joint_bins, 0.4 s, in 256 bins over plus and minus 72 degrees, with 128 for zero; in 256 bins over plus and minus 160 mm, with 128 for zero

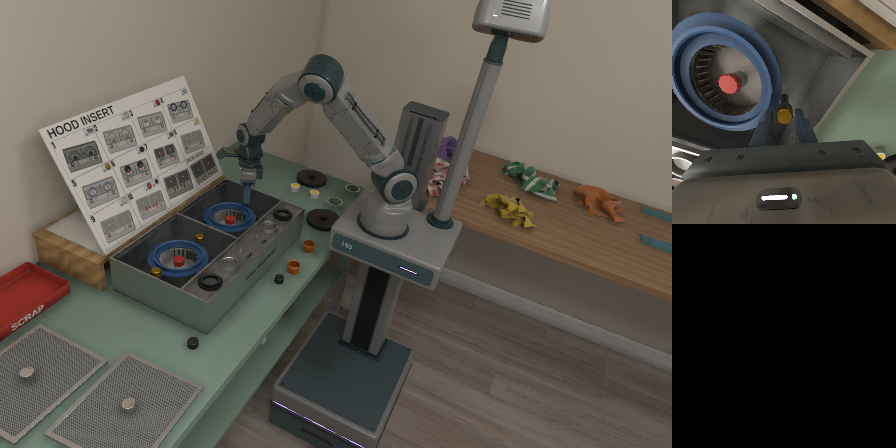R joints 48 39 -40 116 40 39 -56, 140 -443 942, 1 0 -100, -85 -53 -1, 30. Torso joints 591. Base. Camera 1362 277 1834, -79 -26 -56, -41 90 16

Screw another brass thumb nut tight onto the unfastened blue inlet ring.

144 122 150 128 109 120 64 70 128 128 128 128
